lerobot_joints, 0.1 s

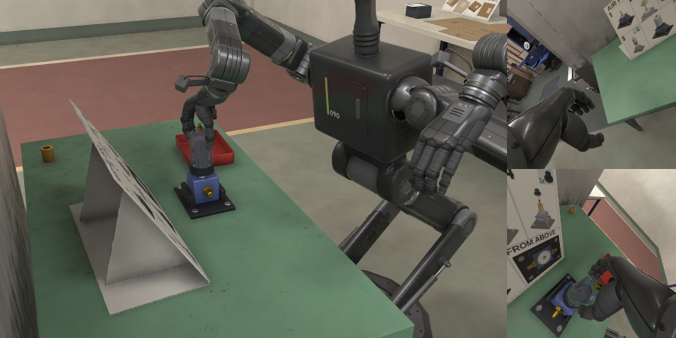R joints 134 4 -116 80 -69 109 -30, 498 -69 165, 0 0 -100, 4 -100 0, 62, tips 15 8 124, 23 86 125, 6 85 126, -10 40 66, -22 39 59. L joints 18 81 44 115 89 -107 20, 350 458 241, 0 0 -100, -100 0 0, 52, tips 15 -13 124, 21 -80 125, 4 -80 125, -12 -81 122, -28 -83 109. Torso joints 184. Base. Camera 1032 918 652, -51 -73 -45, -82 57 0
{"right_j1.pos": 134.4, "right_j2.pos": 3.9, "right_j3.pos": -116.2, "right_j4.pos": 80.4, "right_j5.pos": -68.6, "right_j6.pos": 109.3, "right_j7.pos": -30.0, "right_grip.pos": 65, "right_thumb_x.pos": 15.2, "right_thumb_y.pos": 8.2, "right_thumb_z.pos": 124.4, "right_index_x.pos": 23.5, "right_index_y.pos": 85.7, "right_index_z.pos": 125.0, "right_middle_x.pos": 6.4, "right_middle_y.pos": 85.4, "right_middle_z.pos": 125.5, "right_ring_x.pos": -9.7, "right_ring_y.pos": 40.4, "right_ring_z.pos": 66.1, "right_little_x.pos": -21.5, "right_little_y.pos": 39.2, "right_little_z.pos": 59.3, "left_j1.pos": 18.2, "left_j2.pos": 80.8, "left_j3.pos": 43.8, "left_j4.pos": 115.3, "left_j5.pos": 89.1, "left_j6.pos": -107.4, "left_j7.pos": 19.7, "left_grip.pos": 54, "left_thumb_x.pos": 14.9, "left_thumb_y.pos": -13.4, "left_thumb_z.pos": 124.2, "left_index_x.pos": 21.0, "left_index_y.pos": -80.3, "left_index_z.pos": 125.4, "left_middle_x.pos": 4.1, "left_middle_y.pos": -80.2, "left_middle_z.pos": 125.2, "left_ring_x.pos": -12.4, "left_ring_y.pos": -81.2, "left_ring_z.pos": 121.6, "left_little_x.pos": -27.5, "left_little_y.pos": -83.0, "left_little_z.pos": 109.3, "t1.pos": 183.6, "forward.pos": 0.0, "left.pos": 0.0, "turn_left.pos": 0.0}

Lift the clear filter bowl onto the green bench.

{"right_j1.pos": 132.0, "right_j2.pos": -1.3, "right_j3.pos": -122.7, "right_j4.pos": 64.8, "right_j5.pos": -52.1, "right_j6.pos": 115.5, "right_j7.pos": -10.5, "right_grip.pos": 58, "right_thumb_x.pos": 15.2, "right_thumb_y.pos": 13.2, "right_thumb_z.pos": 124.4, "right_index_x.pos": 23.5, "right_index_y.pos": 79.7, "right_index_z.pos": 125.0, "right_middle_x.pos": 6.4, "right_middle_y.pos": 80.4, "right_middle_z.pos": 125.5, "right_ring_x.pos": -9.7, "right_ring_y.pos": 40.4, "right_ring_z.pos": 65.5, "right_little_x.pos": -21.3, "right_little_y.pos": 39.2, "right_little_z.pos": 58.7, "left_j1.pos": 18.2, "left_j2.pos": 80.7, "left_j3.pos": 43.7, "left_j4.pos": 115.4, "left_j5.pos": 89.0, "left_j6.pos": -107.4, "left_j7.pos": 19.7, "left_grip.pos": 54, "left_thumb_x.pos": 15.4, "left_thumb_y.pos": -13.0, "left_thumb_z.pos": 124.2, "left_index_x.pos": 20.9, "left_index_y.pos": -80.5, "left_index_z.pos": 125.4, "left_middle_x.pos": 4.1, "left_middle_y.pos": -79.8, "left_middle_z.pos": 125.4, "left_ring_x.pos": -12.4, "left_ring_y.pos": -80.4, "left_ring_z.pos": 121.6, "left_little_x.pos": -27.6, "left_little_y.pos": -83.0, "left_little_z.pos": 109.3, "t1.pos": 184.3, "forward.pos": 0.0, "left.pos": 0.0, "turn_left.pos": 0.0}
